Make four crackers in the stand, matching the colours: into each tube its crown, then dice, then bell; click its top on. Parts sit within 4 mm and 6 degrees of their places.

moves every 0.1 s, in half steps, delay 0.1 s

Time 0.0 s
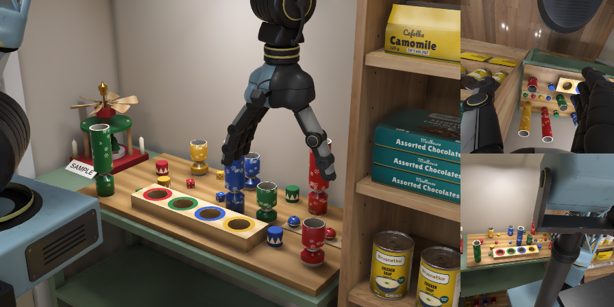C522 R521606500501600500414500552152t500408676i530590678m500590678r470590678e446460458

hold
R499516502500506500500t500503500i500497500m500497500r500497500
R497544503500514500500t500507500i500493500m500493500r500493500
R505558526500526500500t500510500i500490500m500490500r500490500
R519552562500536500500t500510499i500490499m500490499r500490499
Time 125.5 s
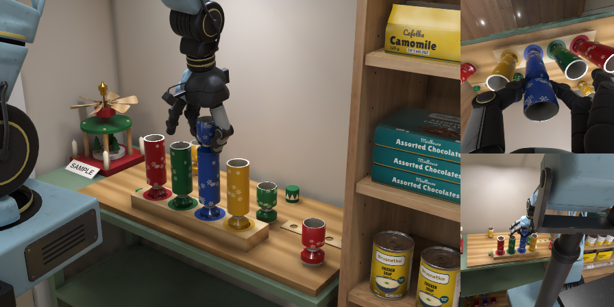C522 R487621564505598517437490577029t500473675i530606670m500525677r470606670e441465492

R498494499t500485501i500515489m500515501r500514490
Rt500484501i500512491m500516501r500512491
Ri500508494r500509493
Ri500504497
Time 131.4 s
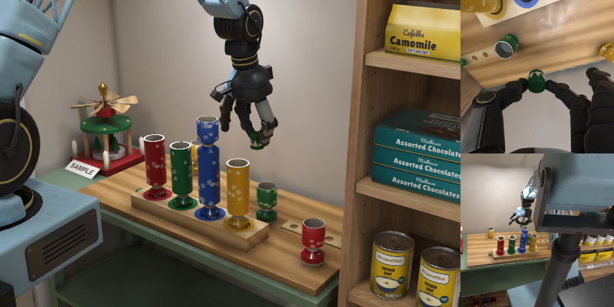C522 R510623590516598515449495586029t500472675i530596676m500524677r470594677e445478514

R408416473498524499500
R406418472498524501500
R404424474498524501500
R395442469498524499500
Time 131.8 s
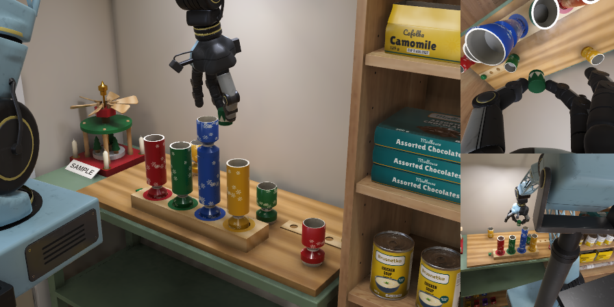C522 R490606585518598512464495593029t500472675i530595676m500524677r470594676e427467502

R389466467498522499500
R404518474498520501500
R431566480498518501500
R461588491498516501500
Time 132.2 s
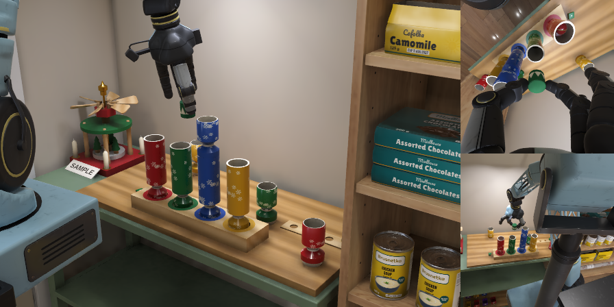C522 R471608579520598509478495598029t500472675i530595676m500524677r470594676e417463498

R483572495500510500500
R495540496500506500500
R499516498
hold
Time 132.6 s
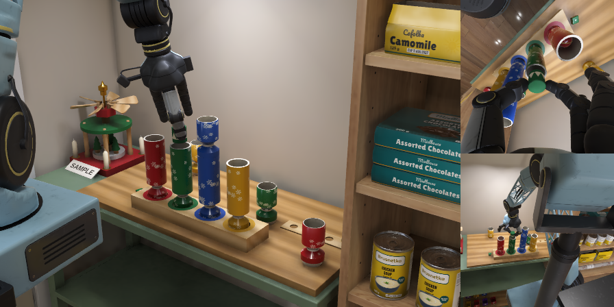C522 R469618578520598507484496599029t500472675i530595676m500524677r470594676e417466504

hold
R502508499t500506499m500492498
R502518499t500502499m500497499
R502524501t500499500m500501500
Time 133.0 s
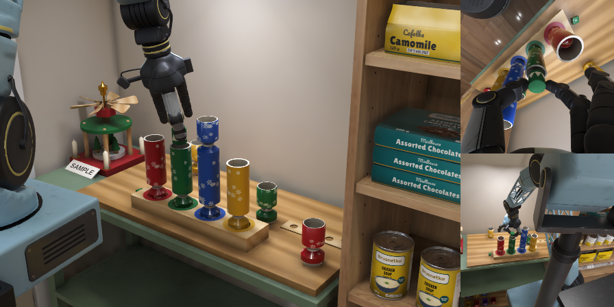C522 R469619578520598507484496599029t500472676i530595676m500524678r470594676e417467505

R500520500
R500512500t500499500
Rt500499500m500501500
Rt500497500m500502500
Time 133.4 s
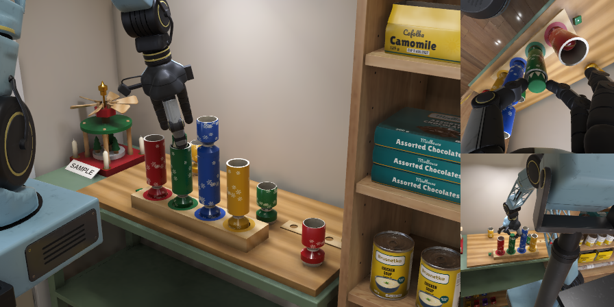C522 R469623578520598507484496599032t500470676i530595676m500526678r470594676e417468508

R501500498t500493500i500509496m500508500r500509496
Rt500494500i500519490m500507500r500519490
Rt500496500i500520488r500520489
Rt500499500i500516489r500516489
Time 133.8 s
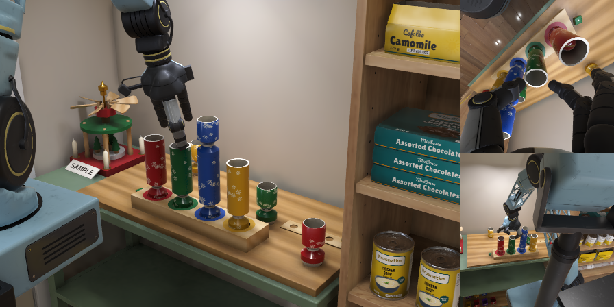C522 R469623578520598507484496599044t500465676i530608670m500532678r470607670e417468508

Ri500512490r500512491
Ri500509493r500505496
R501488504499498502500t500497500m500503500r500509492
R502468515501494502500t500493500i500503498m500507500r500505496
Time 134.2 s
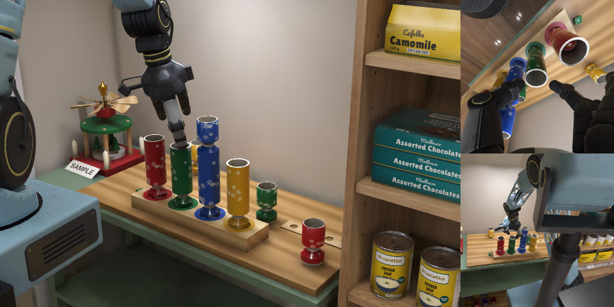C522 R469622579520598507483496599047t500464676i530624658m500534678r470621661e418468507

R505462539501490504500t500490500m500510500r500504496
R506484577500484506500t500488500m500511500e520518531
R511512610500478508500t500488500m500511500e535540567
R512532622499474510500m500508500e547554581
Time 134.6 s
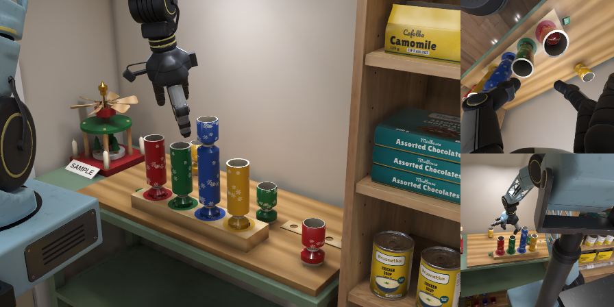C522 R470618589516598509475495597067t500454676i530625657m500544678r470624657e420468508

R512536620499474512500
R512536620499472512500
R514540623500472513500
R514540621500472513500
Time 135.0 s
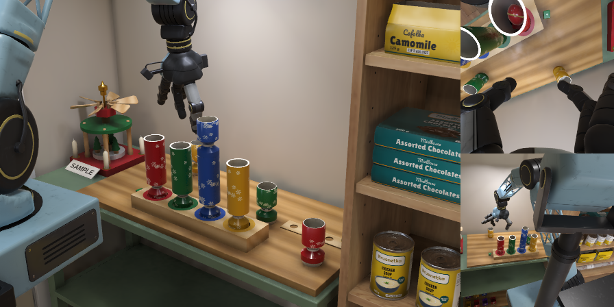C522 R473626618505599509455494589079t500448676i530625657m500550678r470625657e434485529

R515548613499472512500
R511562605499474510500
R507572583500480508500
R504570549500484506500
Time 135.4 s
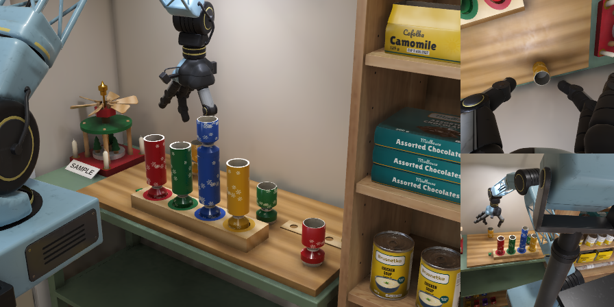C522 R475638639496600507440493580080t500448676i530624657m500550678r470625657e445504544

R504554522501490502500
R503528505502496501500
hold
hold
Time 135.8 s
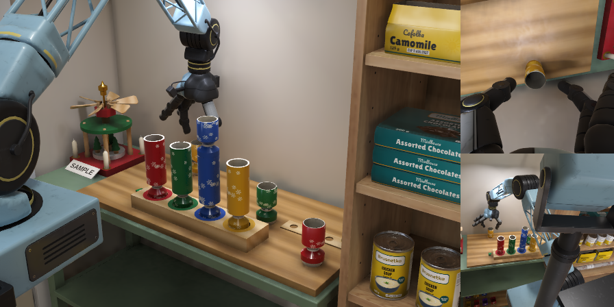C522 R475645642495600506437492577080t500448676i530624657m500550678r470625657e448511548

hold
R502522501t500503500m500497500
R502546501t500507500m500493500
R504568501t500510500m500490500e506538523
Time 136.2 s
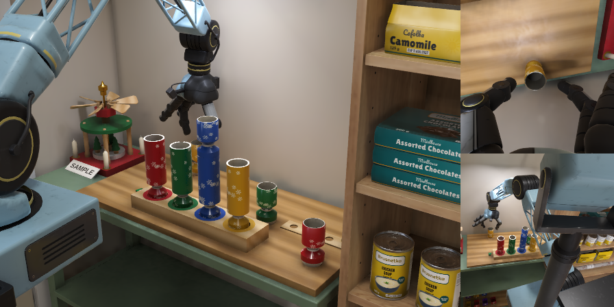C522 R476649642495600507437491577075t500450676i530624657m500548678r470625657e448513549

R502570501t500512500m500489500e505540524
R500562500t500512500m500489500e504536520
R501550498t500512500m500488500e506528514
R501532498t500512500m500488500e504518507
